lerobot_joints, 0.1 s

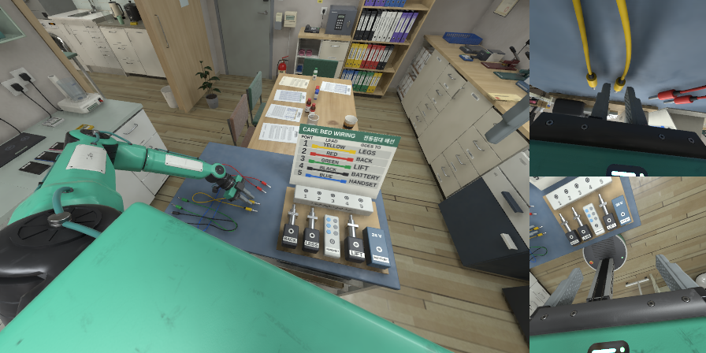R joints 145 51 -113 114 -51 98 -122, 437 -245 588, 0 0 -100, 0 -100 0, 110. L joints 60 62 -105 96 133 -29 88, 480 266 24, 9 -70 -71, 99 12 0, 22. Torso joints 831. Base. Head 24 52. Camera 124 31 745, 56 25 -79, 41 -91 0
{"right_j1.pos": 145.3, "right_j2.pos": 50.8, "right_j3.pos": -112.6, "right_j4.pos": 113.5, "right_j5.pos": -51.0, "right_j6.pos": 97.5, "right_j7.pos": -121.6, "right_grip.pos": 100, "left_j1.pos": 59.7, "left_j2.pos": 62.0, "left_j3.pos": -105.4, "left_j4.pos": 95.8, "left_j5.pos": 132.9, "left_j6.pos": -29.0, "left_j7.pos": 87.5, "left_grip.pos": 20, "t1.pos": 831.0, "forward.pos": 0.0, "left.pos": 0.0, "turn_left.pos": 0.0, "pan.pos": 24.1, "tilt.pos": 52.0}

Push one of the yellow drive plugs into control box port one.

{"right_j1.pos": 145.3, "right_j2.pos": 50.8, "right_j3.pos": -112.6, "right_j4.pos": 113.5, "right_j5.pos": -51.0, "right_j6.pos": 97.5, "right_j7.pos": -121.6, "right_grip.pos": 100, "left_j1.pos": 58.9, "left_j2.pos": 61.6, "left_j3.pos": -105.0, "left_j4.pos": 95.1, "left_j5.pos": 133.2, "left_j6.pos": -28.9, "left_j7.pos": 86.9, "left_grip.pos": 20, "t1.pos": 831.0, "forward.pos": 0.0, "left.pos": 0.0, "turn_left.pos": 0.0, "pan.pos": 24.0, "tilt.pos": 52.0}
